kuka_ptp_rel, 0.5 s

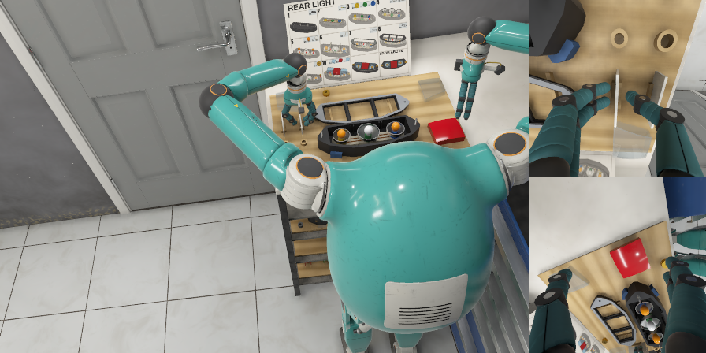R joints 101 85 -77 119 105 -87 -105, 403 -267 1026, 1 1 -100, -95 32 0, 126, tips 0 -75 145, 12 74 147, -12 74 147. L joints 100 66 -91 101 -81 75 145, 485 221 926, 0 0 -100, -1 100 0, 21, tips 0 20 146, 12 -19 147, -12 -19 147. Torso joints 466. Base. Camera -637 251 2099, 61 7 -79, -5 -99 -12

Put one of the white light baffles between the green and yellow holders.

L: GRIP(4.7)
L: SET_thumb({thumb_x 0.0, thumb_y -9.4, thumb_z -0.6})
L: SET_index({index_x 0.0, index_y 9.4, index_z 0.0})
L: SET_middle({middle_x 0.0, middle_y 9.4, middle_z -0.2})
